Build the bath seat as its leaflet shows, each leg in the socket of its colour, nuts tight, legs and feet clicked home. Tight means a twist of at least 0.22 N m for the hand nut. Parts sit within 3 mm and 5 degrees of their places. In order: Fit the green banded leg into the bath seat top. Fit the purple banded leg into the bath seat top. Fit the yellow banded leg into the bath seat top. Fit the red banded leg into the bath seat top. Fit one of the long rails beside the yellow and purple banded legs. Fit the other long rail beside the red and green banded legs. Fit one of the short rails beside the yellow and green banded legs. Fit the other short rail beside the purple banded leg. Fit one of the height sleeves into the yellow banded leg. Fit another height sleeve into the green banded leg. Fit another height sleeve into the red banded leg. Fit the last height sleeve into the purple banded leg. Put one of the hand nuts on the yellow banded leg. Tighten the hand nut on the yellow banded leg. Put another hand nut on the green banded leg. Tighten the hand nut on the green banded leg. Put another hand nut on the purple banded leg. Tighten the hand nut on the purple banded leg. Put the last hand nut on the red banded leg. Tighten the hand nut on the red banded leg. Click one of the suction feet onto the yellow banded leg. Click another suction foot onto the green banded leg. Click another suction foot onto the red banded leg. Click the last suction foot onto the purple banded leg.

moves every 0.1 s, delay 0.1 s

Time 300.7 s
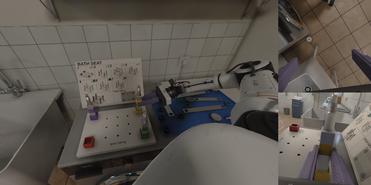C537 R500607366405524482481500598027e595542330 L401561243499600500473500404128e391515172 E454537

R501512500500500499500
R501512500500500498500
R501513500501500497500
R501514501501500496500
R502518501501501495500
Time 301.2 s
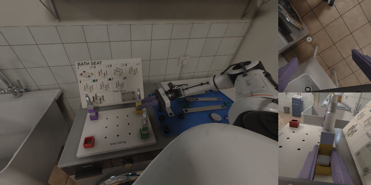C537 R499611366405525482481500598028e592543332 L401561243499600500473500404128e390515173 E454537

R502518501500501495500
hold
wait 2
R501509501500500497500
R501502501500500499500
R500499501500500500500
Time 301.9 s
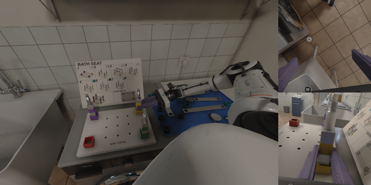C537 R499612366405525482481500598028e593543332 L401561243499600500473500404128e390515172 E454537

R500497501
R500496501
hold
hold
R500496501500500500515
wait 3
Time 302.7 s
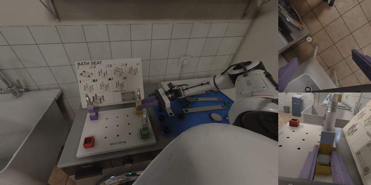C537 R499611365405525482481500598027e593543331 L401561243499600500473500404128e391515172 E454537

hold
hold
R502500500
R512497502
R525493504
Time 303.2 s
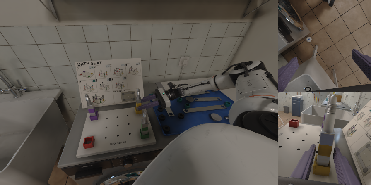C537 R500610366405525482481500598042e595543330 L401561243500600500473500404128e391515172 E454537

R538490506
R546490505499499499500
R549494495498496493500
R548498485498494487500
R544501480498492484500
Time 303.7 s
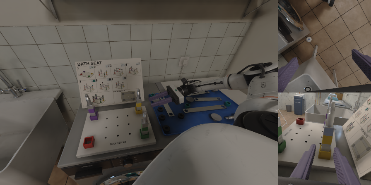C537 R526606365409534477477504597042e605541321 L401561243500600500473500404128e390515172 E454537

R540503479498492483500
R537504481499492482500
R536504483500492482500
R534504484501492483500
R533503486502492483500
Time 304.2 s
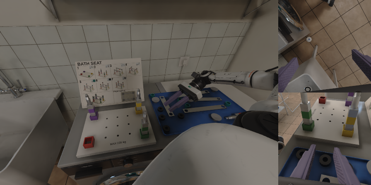C537 R545608356427559467468513594042e612537311 L401561243500600500473500404128e390515172 E454537

R533503488503492482500
R533504489504493483500
R533504491505494483500
R533503492505494483500
R533503494505495483500
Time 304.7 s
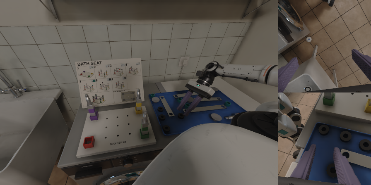C537 R563610350454582465461518591042e616533305 L401561243499600500473500404128e390515172 E454537

R533503496506495483500
R534503497507495483500
R534502498507496483500
R534502500508497483500
R535502501508498483500
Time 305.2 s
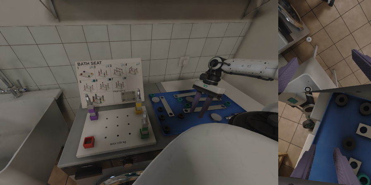C537 R582611348486595473460519590042e618527298 L401561243499600500473500404128e390515172 E454537

R535501502508498483500
R535501503509498483500
R536501504509499483500
R537501504509500483500
R537501505509501483500e501493492
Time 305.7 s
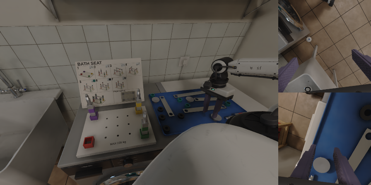C537 R601612350518598490463516592042e619520292 L401561243499600500473500404128e391515172 E454537

R537500506509501483500
R539500506509501483500
R540500506509502483500
R540500507509503484500
R541499508509503484500e499499502
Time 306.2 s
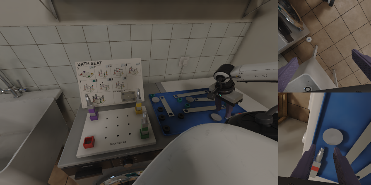C537 R623612353548588505470511595042e619516291 L401561243499600500473500404128e391515172 E454537

R543499508509503484500
R544500507509504484500
R543501506508504485500
R539501505506504487500
R533502504505503490500
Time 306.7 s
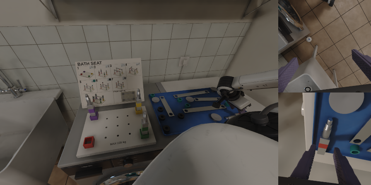C537 R646612357571569513479503598042e617517295 L401561243500600500473500404128e390515172 E454537

R525502503504502493500e500507505
R513501501502501496500
R504500500
hold
hold
